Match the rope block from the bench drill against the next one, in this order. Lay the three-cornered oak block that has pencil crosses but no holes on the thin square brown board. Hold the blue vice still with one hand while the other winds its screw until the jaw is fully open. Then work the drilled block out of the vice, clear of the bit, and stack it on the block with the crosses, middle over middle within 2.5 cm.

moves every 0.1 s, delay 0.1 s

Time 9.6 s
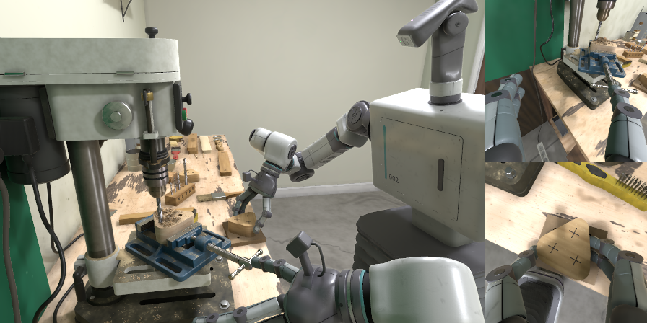C519 R502614446456585470444500583070t500452646i512540647m488539647e558606543 L496579336417534544547500588126t500575645i512426647m488426647e617617325

hold
Rt500511500i500491499m500491499
R501499501t500504500i500497500m500497500
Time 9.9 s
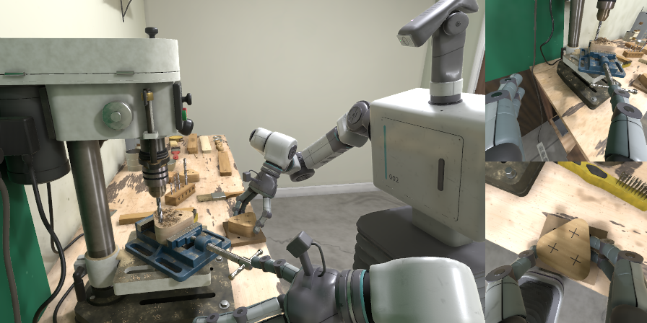C519 R502614446456585470444500583070t500452646i512540647m488539647e558606543 L496579336417534544547500588126t500575645i512426647m488426647e617617325

R501498501t500499500i500501500m500501500
R501497501t500499500
R502492501t500498500i500502500m500502500
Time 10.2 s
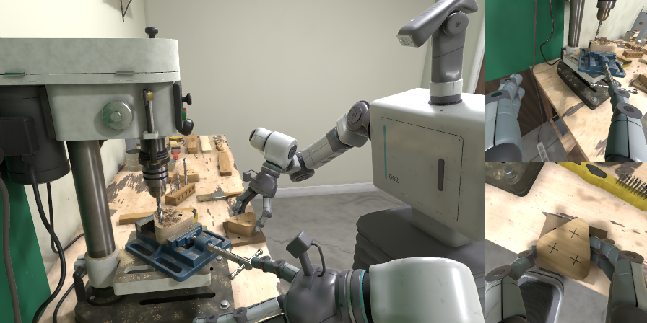C519 R502613447456585470444500583073t500450646i512541647m488540647e558606543 L496579336417534544547500588126t500575645i512426647m488426647e617617325

R502486501t500498500i500503500m500503500
R503475502t500495500i500508500m500508500e490497492
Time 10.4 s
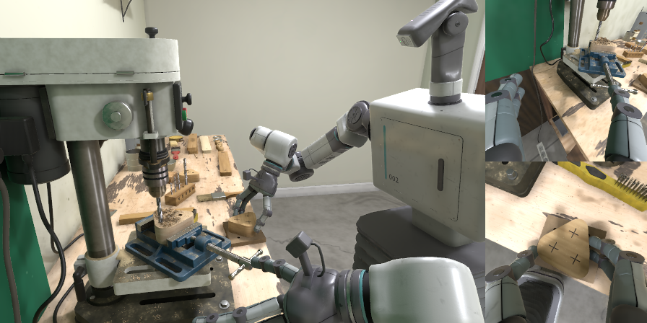C519 R502611447456585470444500583075t500449646i512542647m488541647e556606542 L496579336417534544547500588126t500575645i512426647m488426647e617617325

R504468502t500490500i500514500m500514500e483490494
R504471502i500513500m500514500e481483500
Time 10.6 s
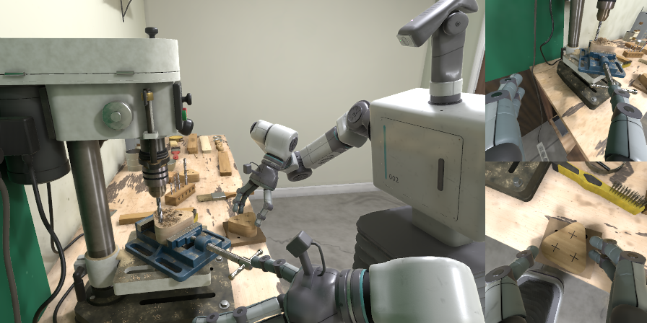C519 R503606447456585470444500583081t500447646i512545647m488545647e555605542 L496578336417534544547500588126t500575645i512426647m488426647e617617325

R503479502t500495500e486486501
R502488502t500500499
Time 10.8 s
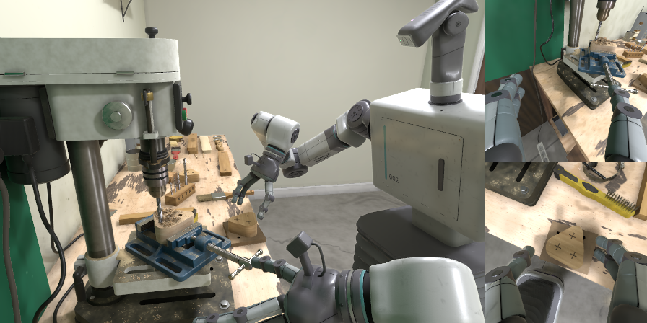C519 R503601447456585470444500583096t500441646i512554647m488554647e551602542 L496579336417534544547500588126t500575645i512426647m488426647e617617325

Rt500502500
hold
